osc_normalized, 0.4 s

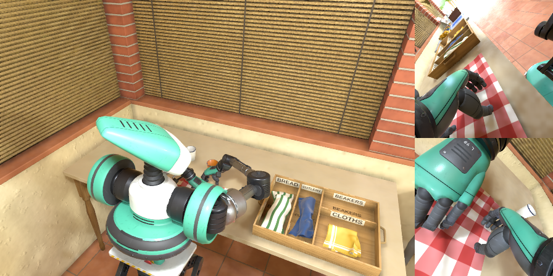R 528 18 837, 0 0 -100, 0 100 0, 48, tips 15 16 124, 21 78 125, 4 78 125, -12 78 122, -28 81 109. L 396 18 834, 0 -1 -100, -1 100 -1, 48, tips 14 -16 125, 21 -78 125, 4 -78 126, -13 -79 121, -28 -80 110. Base. Camera -561 -501 1915, 76 37 -54, 43 -90 -1

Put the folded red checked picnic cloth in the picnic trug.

[-0.003, -0.006, -0.074, 0.000, 0.000, -0.013, 0.00, 0.000, 0.000, 0.000, 0.000, 0.000, 0.000, 0.000, 0.000, 0.000, 0.000, 0.000, 0.000, 0.000, 0.000, 0.000, 0.002, 0.000, -0.071, 0.000, 0.000, 0.000, 0.00, 0.000, 0.000, 0.000, 0.000, 0.000, 0.000, 0.000, 0.000, 0.000, 0.000, 0.000, 0.000, 0.000, 0.000, 0.000, 0.000, 0.000, 0.000]
